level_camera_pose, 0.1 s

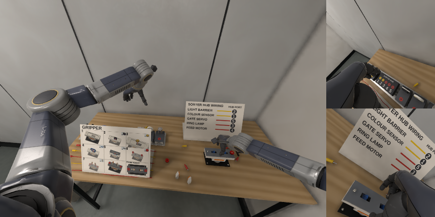R 337 622 416, 0 100 0, 15 0 99, 36, tips 15 11 124, 15 81 125, 6 44 75, -10 40 66, -21 39 60. L -144 373 563, 11 99 11, 83 -3 -56, 96, tips 15 12 123, 21 -106 124, 4 -106 125, -13 -107 122, -28 -104 102. Base. Camera 757, 0 61 79, 100 0 0
R584655354500600500515500599036t500500500i500500500m500500500r500500500l500500500 L464593391511599511583497444096t500500500i500500500m500500500r500500500l500500500 B500500500

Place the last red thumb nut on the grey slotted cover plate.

R570658354500600500505500600029t500501500i500498500l500500499
